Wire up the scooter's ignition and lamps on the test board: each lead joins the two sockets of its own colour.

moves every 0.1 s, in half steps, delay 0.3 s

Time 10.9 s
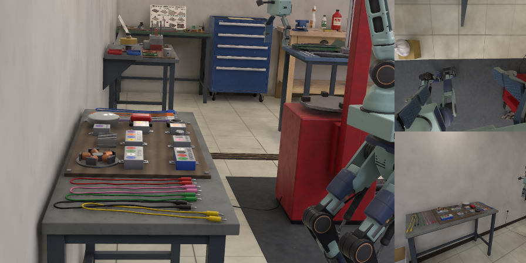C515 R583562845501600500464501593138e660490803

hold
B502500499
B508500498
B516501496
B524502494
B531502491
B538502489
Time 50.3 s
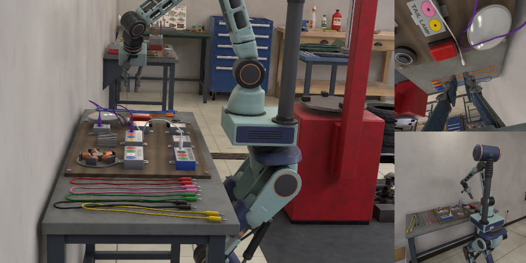C515 R445600774496582557401502490018e517492754

R500564498510500503500
R500546496
R502522498502498500500
R502508500
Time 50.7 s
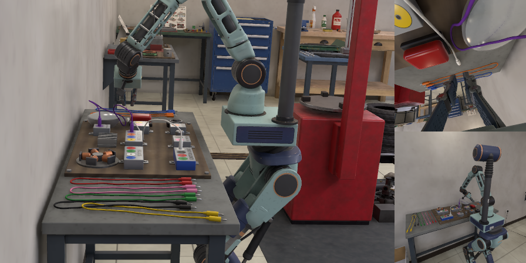C515 R442616781494570571400500492018e500501750

R502502500500500500500
hold
R500502502
R499512514500498500500
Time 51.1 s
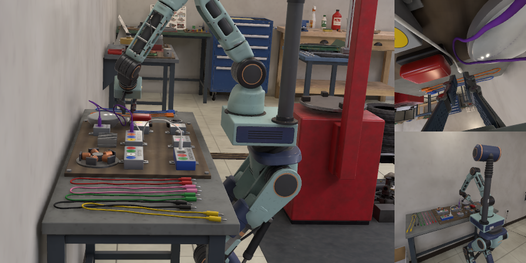C515 R442622781493568573400500491018e496504748

R499522526500496500500
R499526530
R497526530498496500500
R497524526
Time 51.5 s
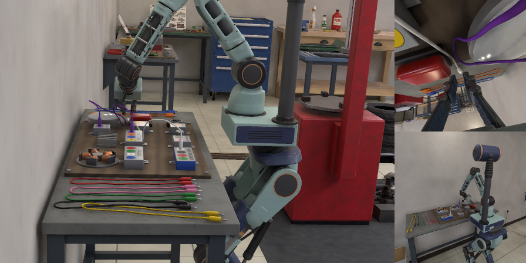C515 R442624783493568573400500490018e495505748

R500522520
R498520516
R499516514
R499508508
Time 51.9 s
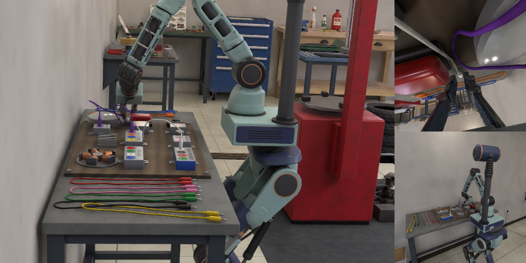C515 R441630789492569572401500489018e493507749

hold
R500504502500500500482
hold
hold
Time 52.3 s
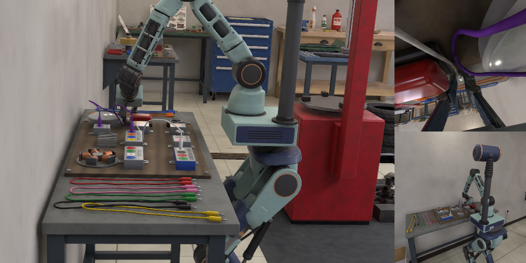C515 R441632791492569572401500488018e490508750

hold
hold
hold
hold
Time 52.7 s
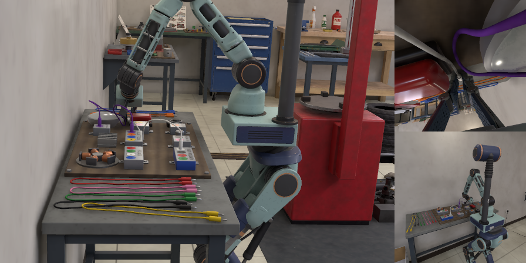C515 R441632791492569572401500489011e490508750

hold
R498480502496500500500
R498452502492498499500
R500424504488498497500
R500410502484500496500
R500398500482500496500
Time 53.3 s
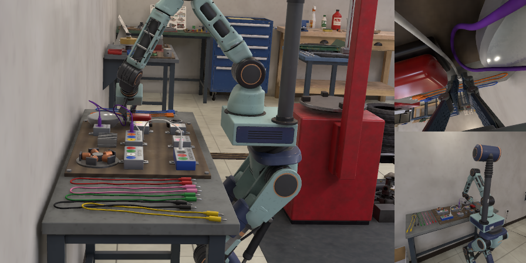C515 R441629791492570571401500488011e492507750

R503396494480498496500
R505400474477498494500
R507414450473498493500
R508442422471498493500
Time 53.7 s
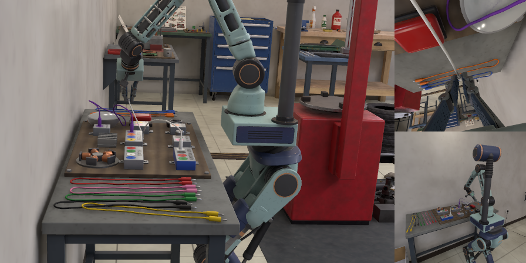C515 R441609791493578562401501487011e508496756

R512468403469498493500
R513486393469496493500
R513496387467496493500
R513500387469498493500
